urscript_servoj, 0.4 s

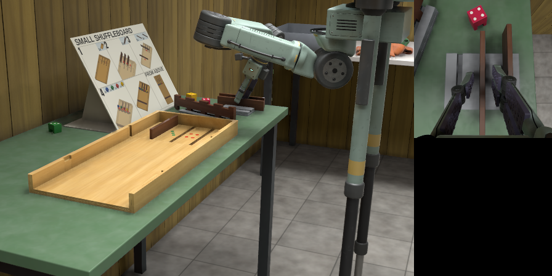R joints -25 106 89 133 101 88 -110, 590 -235 48, 42 0 -91, 1 -100 0, 32. Torso joints 608. Base. Camera -140 1724 543, 38 -87 -30, -91 -41 1
servoj([-0.4394, 1.8565, 1.5570, 2.3159, 1.7681, 1.5281, -1.9120])
rq_move(188)
set_torso([0.608])
set_base([0.000, 0.000, 0.0000])

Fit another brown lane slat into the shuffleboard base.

servoj([-0.4378, 1.8520, 1.5664, 2.3159, 1.7767, 1.5245, -1.9157])
rq_move(254)
